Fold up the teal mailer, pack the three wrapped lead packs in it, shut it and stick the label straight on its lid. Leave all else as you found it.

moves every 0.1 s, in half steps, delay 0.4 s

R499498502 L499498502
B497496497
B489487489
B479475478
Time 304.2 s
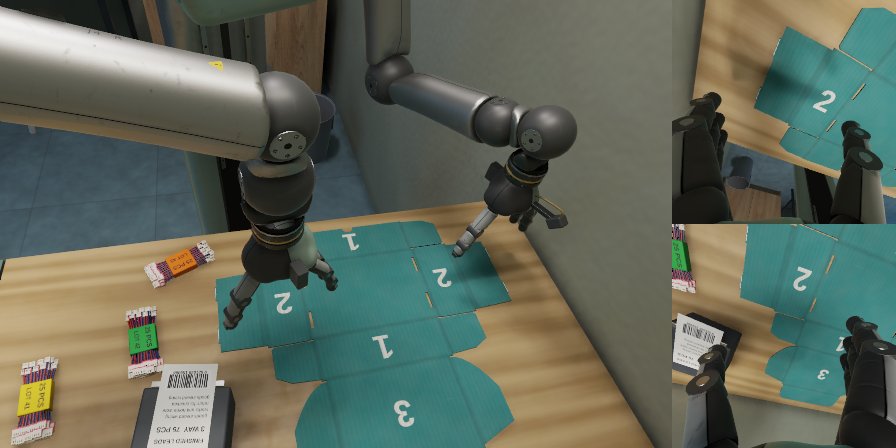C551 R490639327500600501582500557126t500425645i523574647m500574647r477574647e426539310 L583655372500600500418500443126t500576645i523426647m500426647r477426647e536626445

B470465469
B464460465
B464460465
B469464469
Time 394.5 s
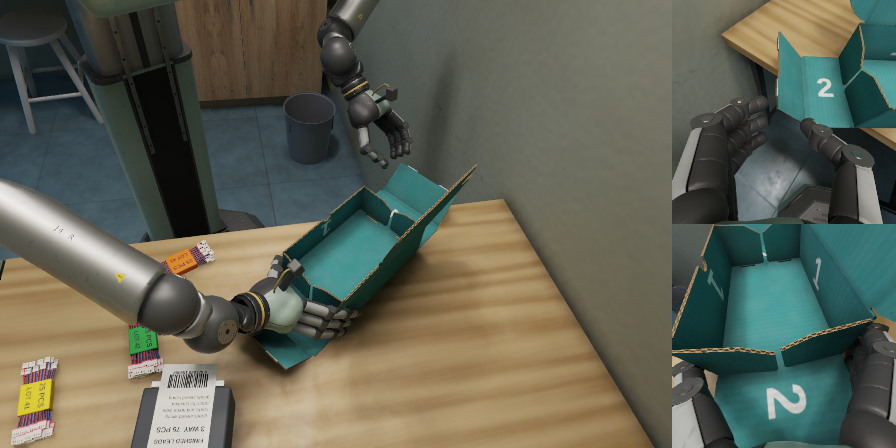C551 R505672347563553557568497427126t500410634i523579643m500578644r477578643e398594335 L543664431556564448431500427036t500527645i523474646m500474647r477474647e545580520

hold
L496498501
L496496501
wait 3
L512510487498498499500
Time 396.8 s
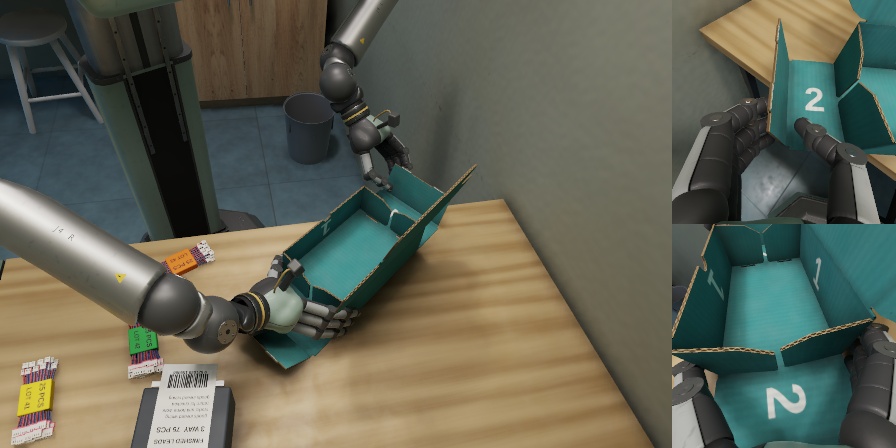C551 R505672347563553557568497427126t500409634i523579643m500577644r477577644e398594335 L544670417558564449434500425017t500520645i523483647m500485647r477485647e546588508

Lt500495500r500505500
Lt500495500r500506500
Lt500495500r500501500
Lt500495500
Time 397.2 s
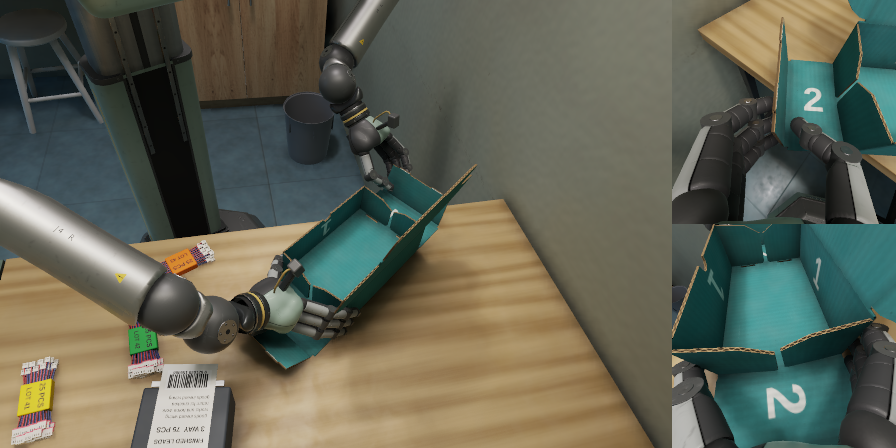C551 R505672347563553557568497427126t500409634i523579643m500577644r477577643e398594335 L544670417558564450434500425008t500515645i523482647m500489647r477490647e546589508

L497494497503502499500t500499500i500501500m500502500r500503499
L492474493506512494500t500497498i500503499m500504499r500505498
L487454488512522489500t500492495i500506498m500506497r500508497
L483446482514528488500t500487493i500508498m500508497r500511496
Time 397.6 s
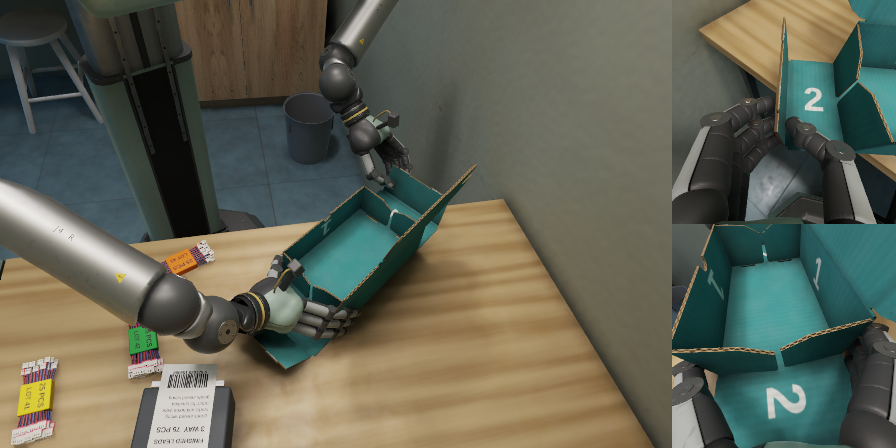C551 R505672347563553557568497427126t500409634i523579643m500577644r477577643e398594335 L544670418558564450434500425003t500509645i523482647m500488647r477492647e546588508

L478448476513528485500i500506498e513474498
L471454470513528485500r500511496
L467460465512528487500
L464466460512528487500r500509496
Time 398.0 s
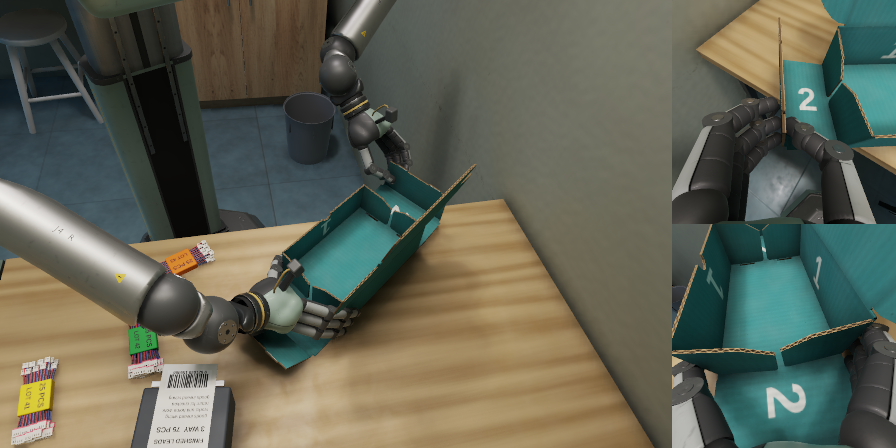C551 R505672347563553557568497427126t500409634i523579643m500577644r477577644e398594335 L543664416555565447426508433000t500507644i523485646m500490646r477493647e547586509

L461472457510528486500i500505498
L459480456511526485500
L462488461510526486500t500490496i500504499m500505498r500505499
L482496484505516491500t500496499i500502500m500502500r500501500
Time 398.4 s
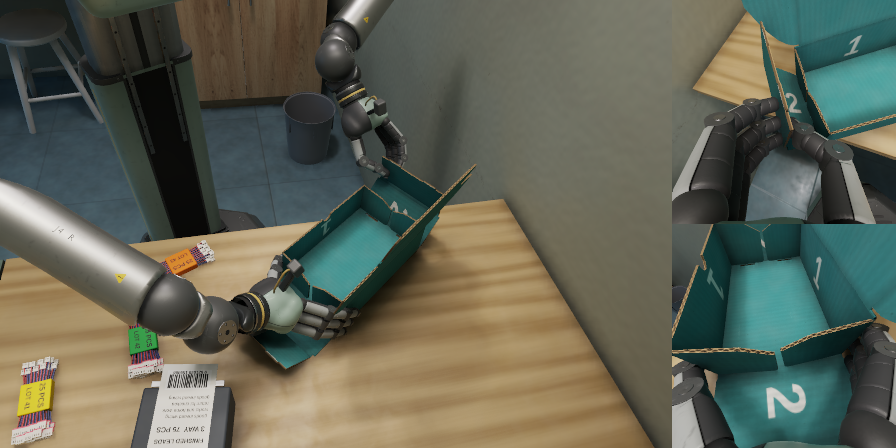C551 R505672347563553557568497427126t500409634i523579643m500577644r477577644e398594335 L537654408550565443415525453000t500508644i523486645m500490646r477495646e549582507

L505500512t500499499i500500499m500499500r500499500
L515502526t500499499i500500499r500498500
L516504528t500498499i500501500m500501500r500500501
L513508527i500501500m500501500r500500501
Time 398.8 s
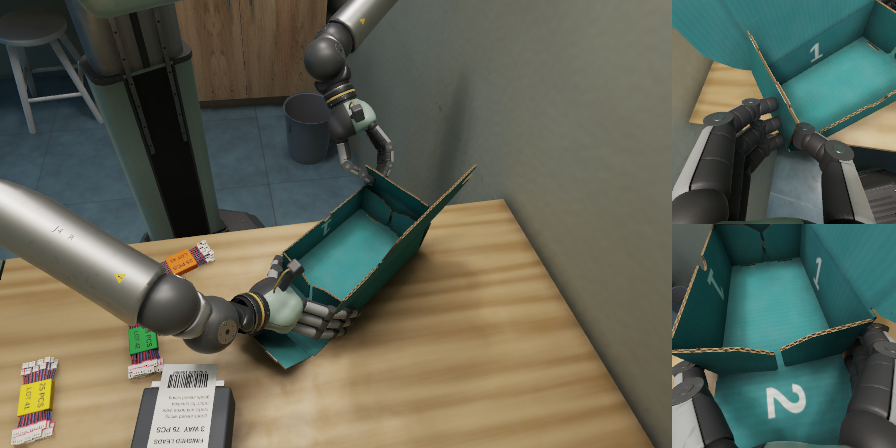C551 R505672347563553557568497427126t500409634i523579643m500577644r477577644e398594335 L530651401547565439412536470001t500510645i523485646m500491646r477496646e550584501

L508510528t500500499i500499500m500499500r500498500
L503512530499500502500t500503498i500496499m500495499r500494499e500484519
L498514535499498504500t500501499i500499500m500498500r500497500
L489516543496494507500t500505499i500497500m500497500r500495500
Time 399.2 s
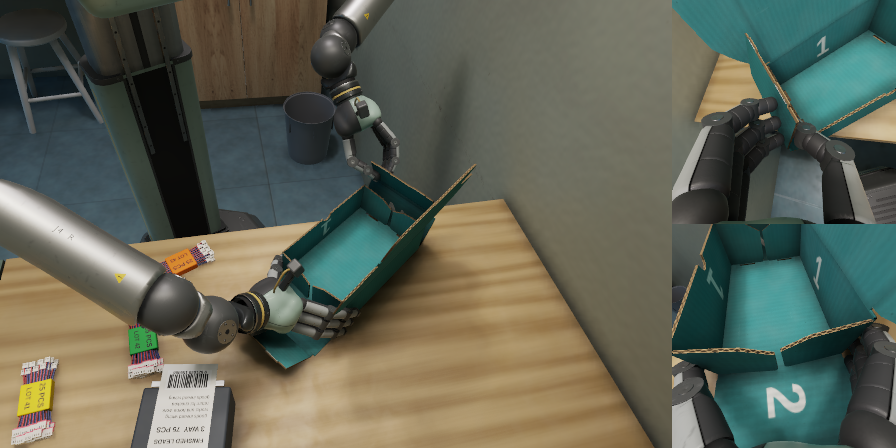C551 R505672347563553557568497427126t500409634i523579643m500577644r477577644e398594335 L534652406547564439412536470003t500511645i523484646m500489647r477495647e549581508

L484522552493488510500t500504500m500498500r500495500
L504524554490486512500t500507500i500494500m500495500r500491500
Rt500515508i500490504r500495502 L534522552491488510500t500503500i500497500m500497500r500495500
L549520553491488510500t500506500i500494500m500495500r500493500
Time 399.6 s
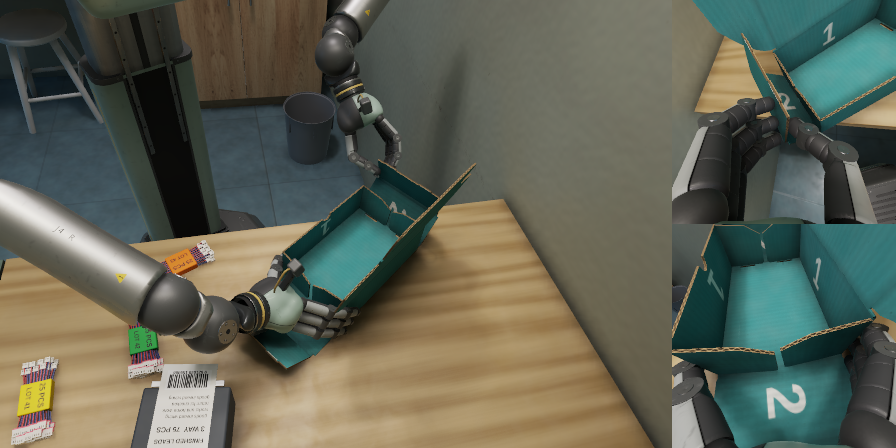C551 R505672348563553557568497427126t500409634i523579643m500577644r477577644e398594335 L534656414546565439411532468009t500513644i523481646m500486647r477491646e549579513

L545520550493490510500t500508500i500492500m500493500r500492500
L528512532496494507500m500493500r500492500
Li500496500
Li500500501m500498500
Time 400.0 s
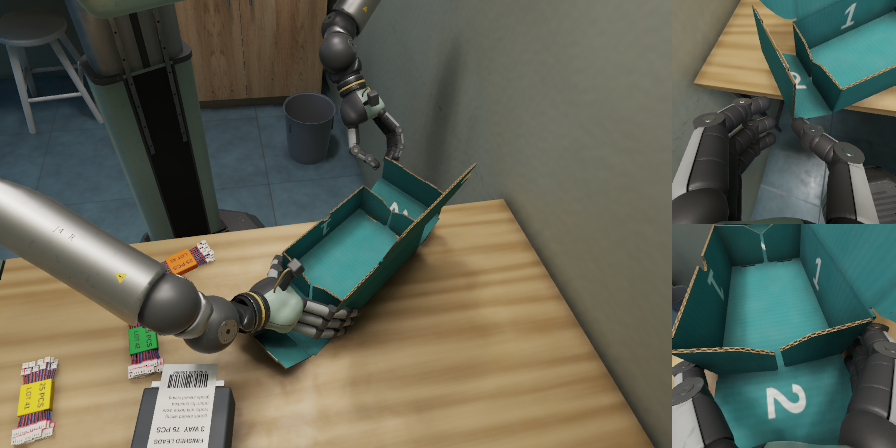C551 R505672348563553557568497427126t500409634i523579643m500577644r477577644e398594335 L539660424546564439412524458017t500518644i523477646m500483647r477484646e547577519

Li500502500
Li500503500
Li500503500
L504498493i500503500
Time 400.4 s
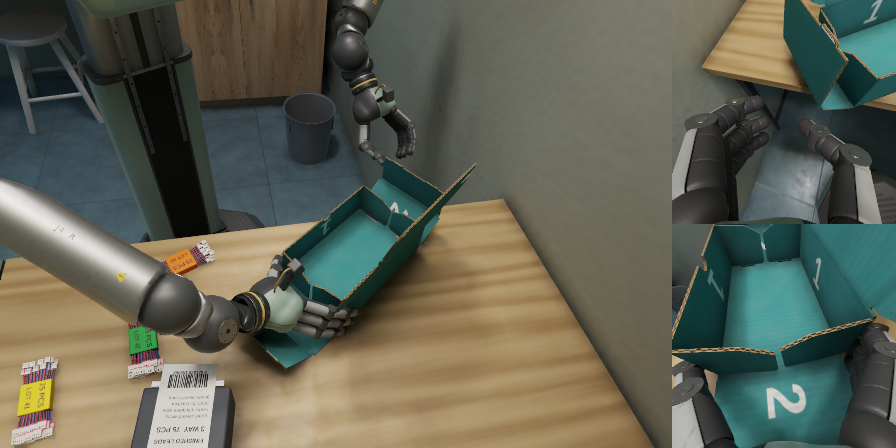C551 R505672348563553557568497427126t500409634i523579643m500577644r477578644e398594335 L544662429546564439413519454032t500525644i523470646m500476647r477476646e545571525

L517496478i500503500
L521494465500498500500
L512492460497496501500
L493488462496492505500i500499500
L479482466494486506500t500497500i500501500m500502500r500501500e513516466
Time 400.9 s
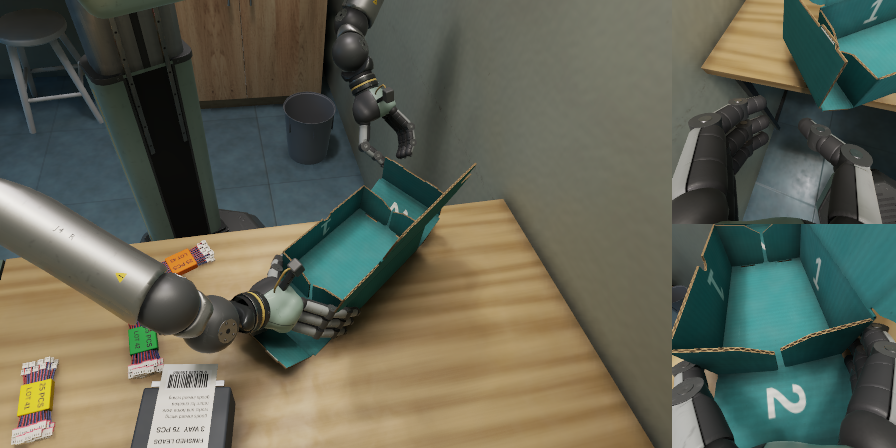C551 R505672348563553557568497427126t500409634i523579643m500577644r477578644e398594335 L545662428546564439413519454032t500525644i523473646m500476647r477475646e546571524

L470478468493480508500t500501501m500501500
L468478469491478510500t500499500m500501500
L468484469490478512500t500501500i500501500
L469488465491478510500
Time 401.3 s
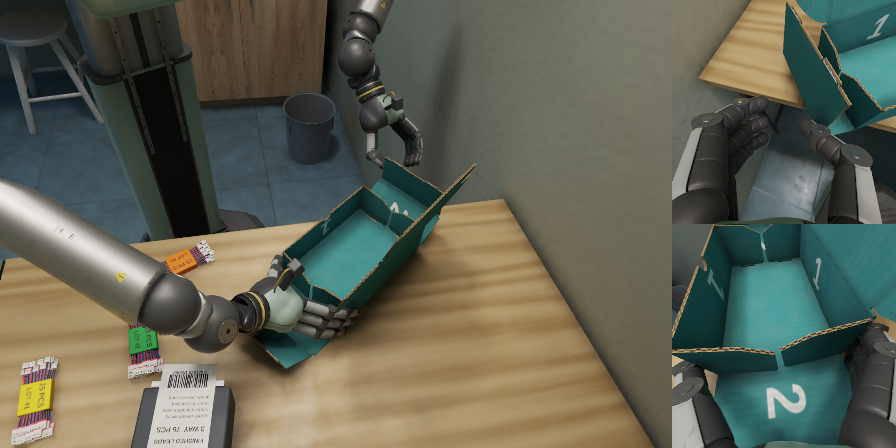C551 R505672348563553557568497427126t500409634i523579643m500577644r477578644e398594335 L547661420547564439414516451032t500525644i523475646m500476647r477475646e547572521

L470494461494482506500i500499500
L471500458494484505500t500502501i500501500
Rt500516508 L474506456497486503500i500499500r500499500
L476510457500488500500t500499501i500502500m500502500r500501500e486556402
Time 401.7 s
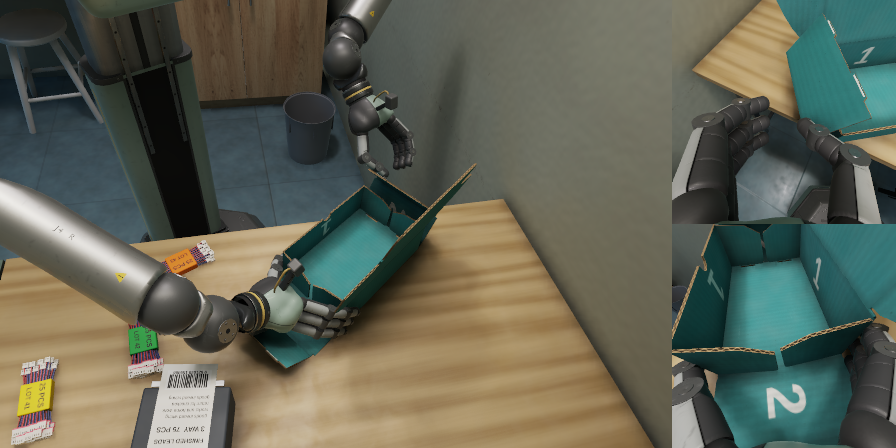C551 R505672348563553557568497427126t500409634i523579643m500577644r477578644e398594335 L540656413551564443423505436029t500523644i523476646m500477647r477476646e549582509

L487510460501492498500t500495499i500504499m500504499r500504499e488538417
L500512465503496497500t500489497i500507499m500507499r500507499
L513512471506500495500t500491497m500506499
L518512474506504494500t500497500i500502500m500503500r500503500
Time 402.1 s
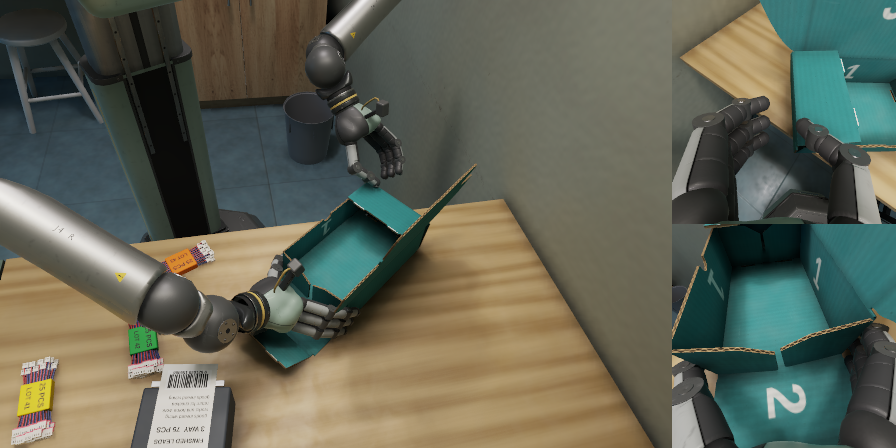C551 R505672348563553557568497427126t500409634i523579643m500578644r477578643e398594335 L535656405554564446430500429028t500522644i523476646m500477647r477476646e547591498

L520514477509508492500t500501501m500502500
L521516479512512489500t500501501i500500501m500503499r500502500
L521514486514516488500t500499500i500501500m500504499r500502500
L520510489517520486500t500499500i500501500
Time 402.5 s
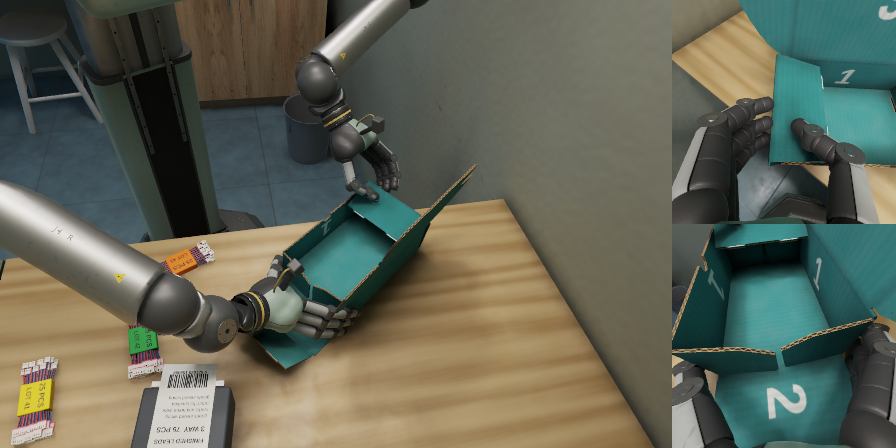C551 R505672347563553556568497427126t500410634i523579643m500578644r477578643e398594335 L535659397558564450433503426017t500515642i523482645m500480646r477480646e545597489

L516508495514516490500t500495499i500503499m500506499r500503499
L513508498t500498500i500501500m500504500r500501500
L510506501e502498501
L510506501500498500500
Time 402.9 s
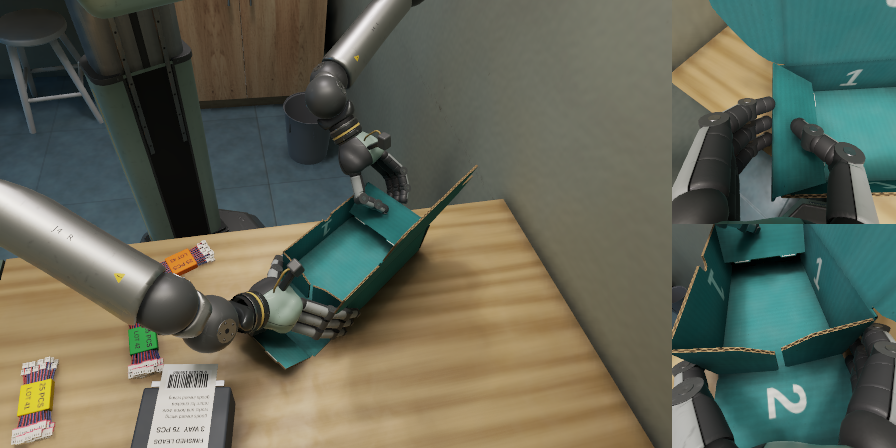C551 R505672347564553556568497426126t500410634i523580643m500578644r477578643e398594335 L540661392558564450426515434019t500517643i523482646m500480646r477482646e544597493

L509506499m500504499
L506506502500498500500t500496499
L506506502500498500500
L506506502500496500500t500495499m500504499r500501500
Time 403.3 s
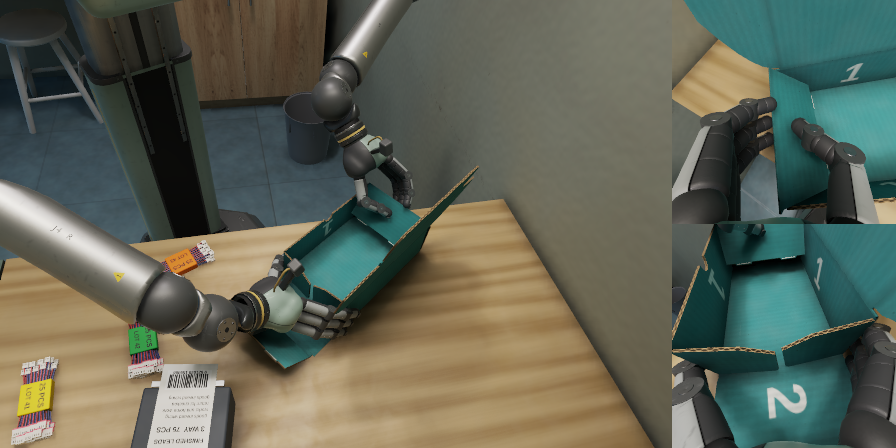C551 R505672348564553556567497426126t500410635i523580642m500578644r477578643e397594335 L541661391557564449424520438019t500518644i523483646m500481647r477483646e545597495

L505506504498496499500t500494498i500501500m500505499
Rt500514508i500487505m500486505
L503510503500498500500t500492497m500505498r500502499
L503516503
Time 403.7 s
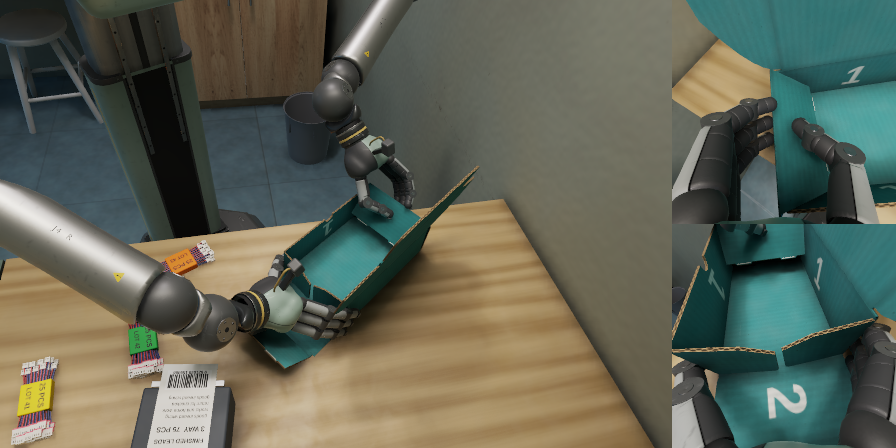C551 R505672348564553556567497426126t500410635i523580642m500578644r477578643e397594335 L542662391557564449424518437019t500518644i523484645m500481647r477483646e544597495

L503522503t500490497i500503500m500507498r500503499
L503528503
L503534505t500489496i500504500m500508498r500503499
L503540505
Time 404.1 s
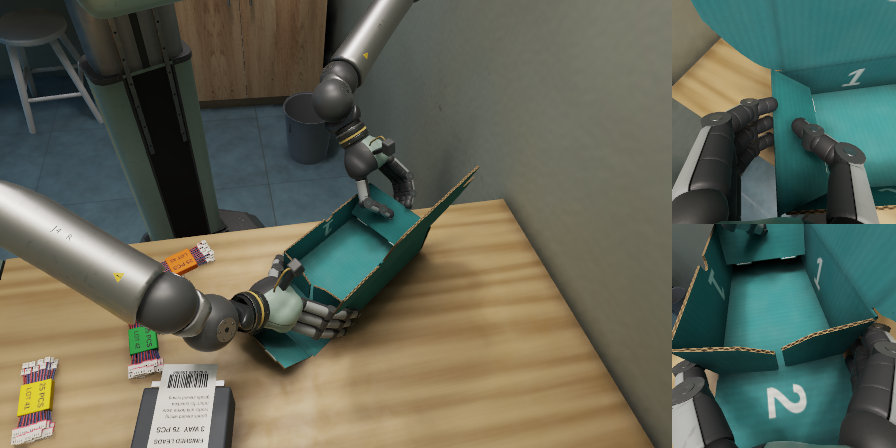C551 R505672348564553556567497426126t500410635i523580642m500578644r477578643e398594335 L542662391558564449425517436018t500517643i523484645m500482646r477485645e545597494

L502546507
L502550507
L500552508
hold
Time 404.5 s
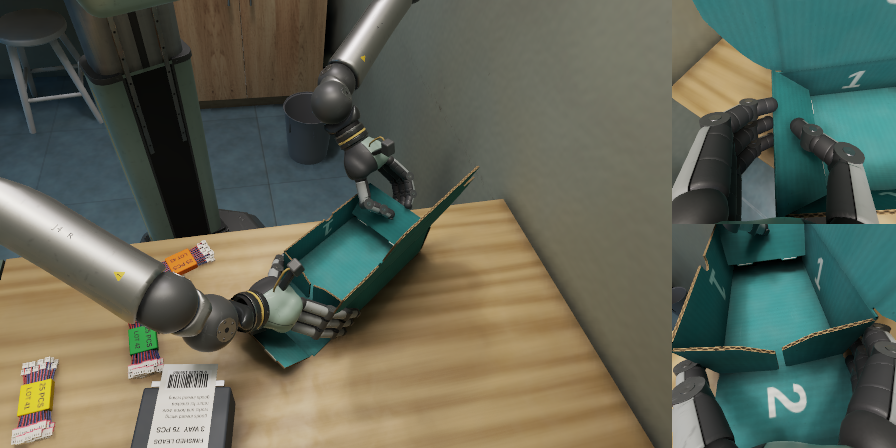C551 R505672348564553556567497426126t500410635i523580642m500579644r477578643e399594336 L542662390559562448426516435016t500516643i523484643m500482646r477486645e544598492

hold
hold
hold
Rt500513507i500486506r500493503 L497544510
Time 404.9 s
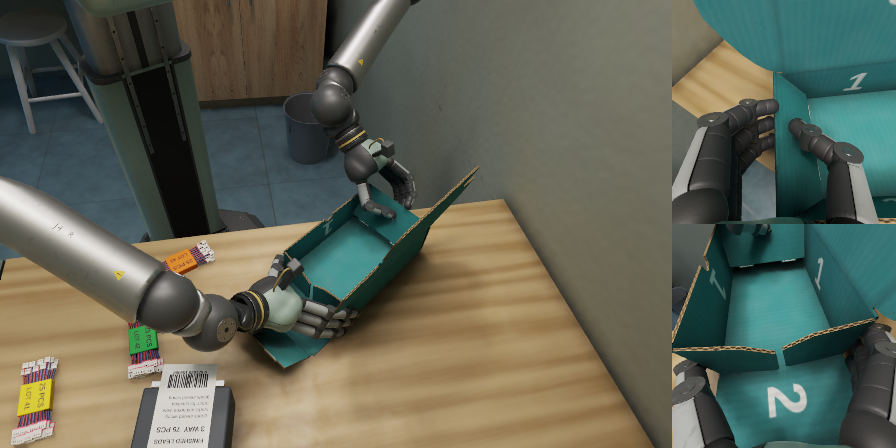C551 R505672348564553556567497426126t500410635i523580642m500579644r477579643e399594336 L542662390560560448426516434013t500514642i523486641m500483646r477487644e544598491

L497540510t500485494i500505503m500510497r500505499
L497538510t500484493i500506503m500511497
Lt500484492i500506502r500506498
Lt500484492i500506502m500511496r500506498
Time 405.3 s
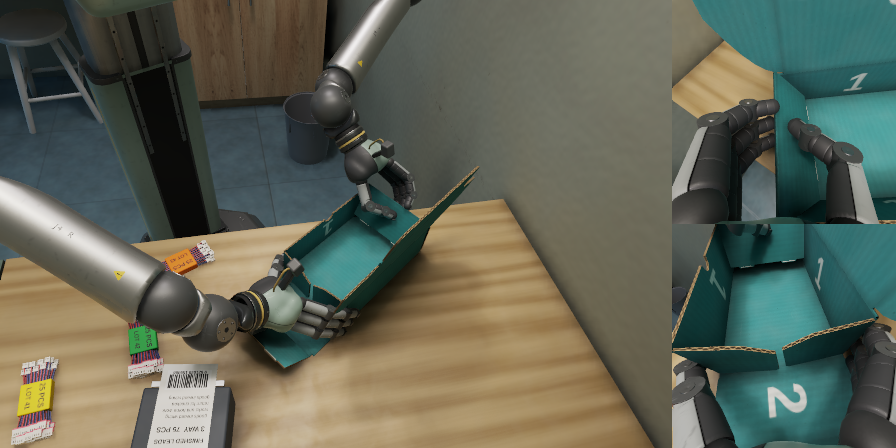C551 R505672348564553556567497426126t500410635i523580642m500579644r477579643e399594336 L542663390560560448426517434012t500513642i523486640m500484646r477487644e544598491

Lm500511496r500506498
Lt500483491i500507502m500512496r500506498
Lt500482491r500507498
Lt500482490m500513496r500507497
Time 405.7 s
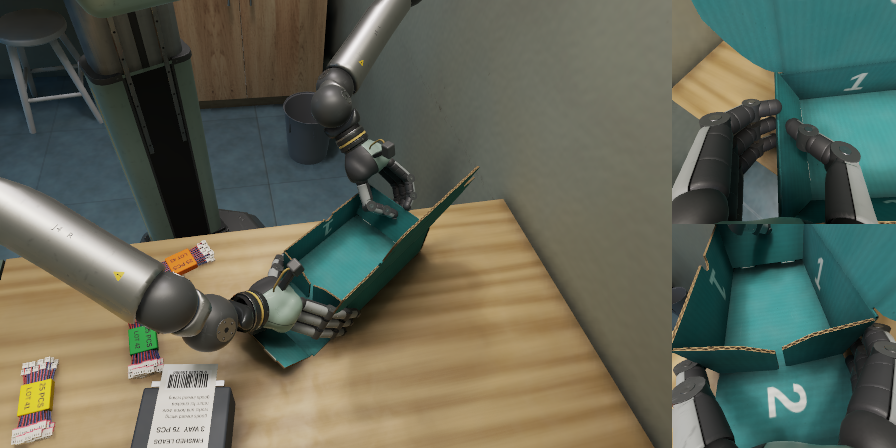C551 R505672348564553556567497426126t500410635i523581642m500579644r477579643e398594336 L543663390560561448426517434007t500510641i523489640m500486645r477490644e544598491

Lt500481490i500508502r500508497
Lt500480489i500508501m500514495
hold
R502502501500500500500t500512507i500485506m500485505
hold
R502502501
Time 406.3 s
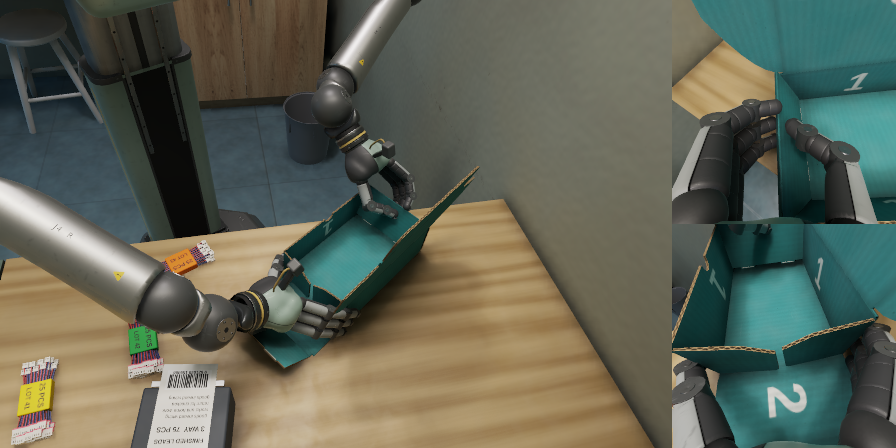C551 R505672348564553556567497426126t500410635i523581642m500579644r477579643e398594336 L543662390560561448426517434006t500510642i523489640m500486645r477490644e544598491

hold
Rt500511506i500489504m500489504r500495502
Rt500505503i500495502m500496502r500498501 L495534511t500485492i500506502m500511496r500505498
Rt500499500i500501500m500501500r500501500 L496528511t500488494i500504503m500509497r500504499
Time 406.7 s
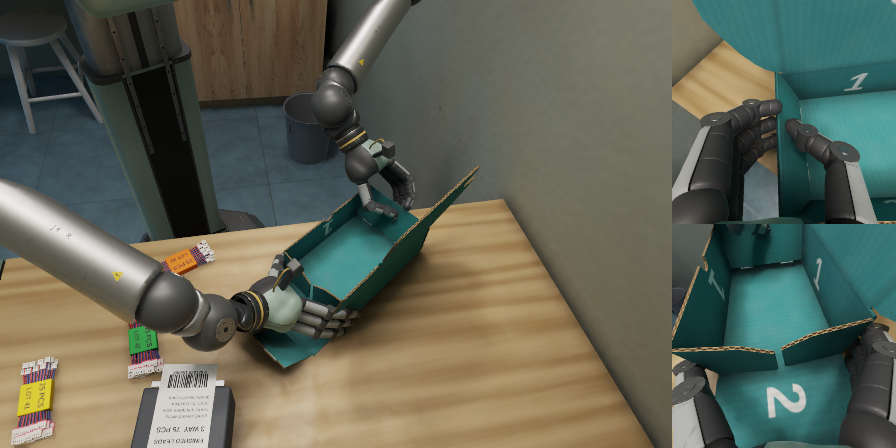C551 R505672347564553556567497426126t500409634i523580643m500578644r477578644e398594336 L543663390560561448426517434006t500510642i523489640m500486645r477490644e544598491

Rt500499500 L496526511t500489495i500503503m500508497r500503499
Rt500500499i500500499m500500499r500501499 L495526509t500490496i500502503m500507498r500502499
Rt500500499i500500499m500500499r500501499 L495526509t500491496r500501499
Rt500498498i500501499m500502498r500502498 Li500501503m500506498
R500500500t500493494i500508495m500508494r500509494 Lt500492496
Rt500491493i500517489m500517490r500519488 Lt500492497i500500504r500501500
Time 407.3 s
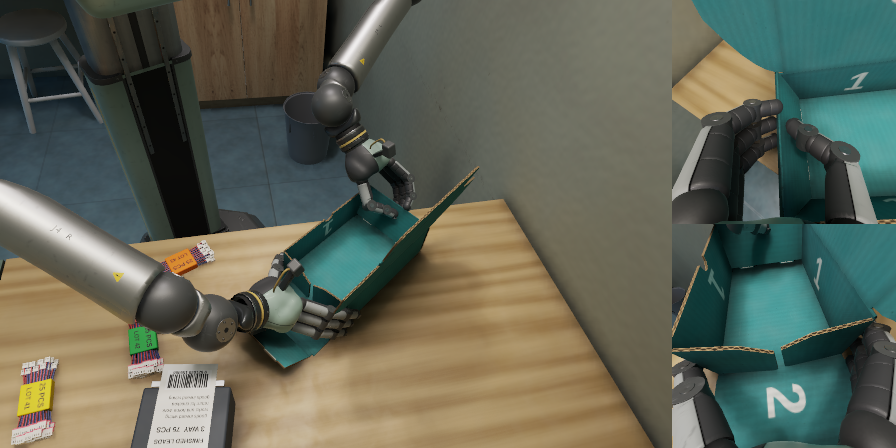C551 R505672347564553556567497426126t500406633i523582642m500580643r477579643e398594336 L543662390560562449426517435007t500511642i523490641m500486646r477490644e544598492

Rt500493494i500514491
Rt500497497m500510494r500509494
R491498495501498503500t500500499 L495530509i500501503
R478496491t500501501 L497534510
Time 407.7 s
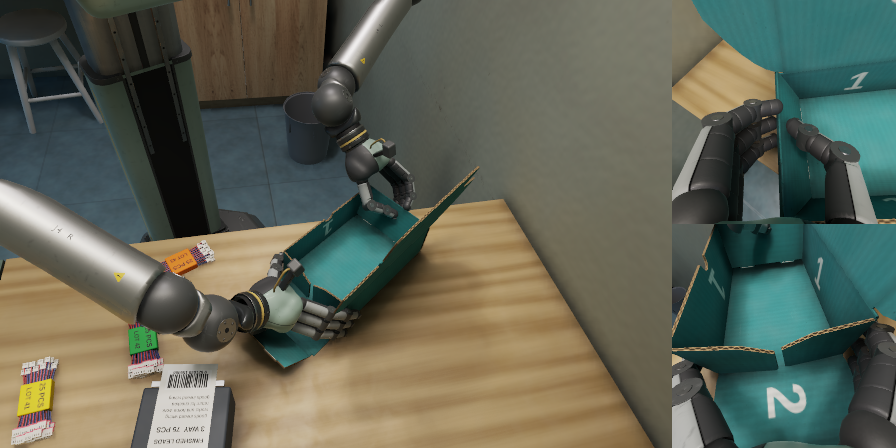C551 R505672348564553556567497426126t500403630i523586639m500584640r477585639e398594336 L543662390560562449426517435007t500511642i523490641m500486646r477490644e544598492

R473494487500498500500t500502502 L495540509
R473492487t500500501i500499501m500499501r500499501 L495542509
R477484487497500501500t500503503i500495503m500495502r500495503 L495544509
R479478485497500503500t500507506i500491506m500492505r500491506
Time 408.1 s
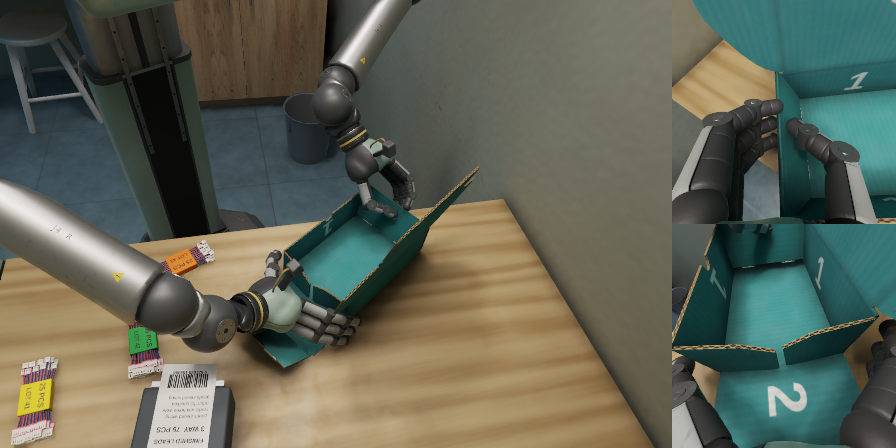C551 R503671347563553557568498427126t500399626i523597632m500597632r477596632e397593335 L543662390560562448426517435008t500511643i523490641m500486646r477490645e544598492

R481474486494500505500t500510508i500489507m500490506r500489507
R481474488494500505500t500511509i500490507m500489507r500489507
R481472488494500505500t500512509i500490507m500488508r500489507
R482470490494500505500t500513508i500490506m500489507r500489507
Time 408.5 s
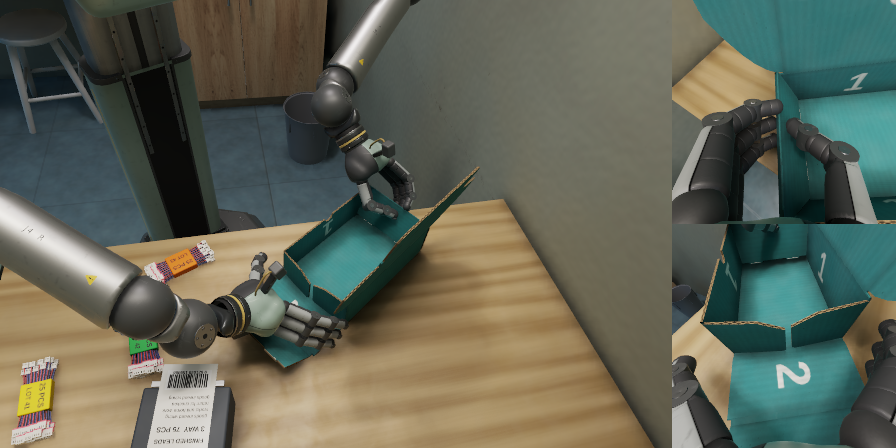C551 R497668344563554556568497427126t500401628i523594634m500594634r477593634e390591332 L543662390560561448426517434007t500511643i523490641m500486646r477489645e544598492

R485468495495500503500t500513508i500489506m500490506r500489505
R487468500495500503500t500512506i500488504m500490504r500489503
R494466506494500505500t500510504i500488502m500489502r500489501
R499466510494500505500t500509502i500489500m500489500r500490500e486476490
